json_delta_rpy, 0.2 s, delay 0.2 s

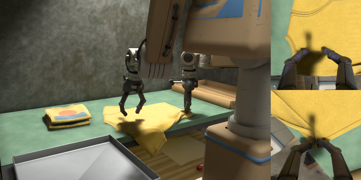R 397 -119 831, 0 0 -100, 84 -54 0, 0, tips 0 -6 146, 0 9 146. L 453 137 844, 17 0 -99, 1 -100 0, 40, tips 0 31 146, 0 -26 148. Base. Camera -389 614 1175, 84 -49 -24, -51 -86 1

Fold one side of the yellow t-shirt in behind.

{"right": {"position": {"x": -2.9, "y": 0.8, "z": 2.4}, "rotation": {"roll": 0.0, "pitch": 0.1, "yaw": 5.0}}, "left": {"position": {"x": -0.6, "y": 1.4, "z": 0.4}, "rotation": {"roll": -0.3, "pitch": -0.6, "yaw": 0.0}, "grip": 0.49, "thumb": {"thumb_x": 0.0, "thumb_y": -0.8, "thumb_z": -1.0}}}
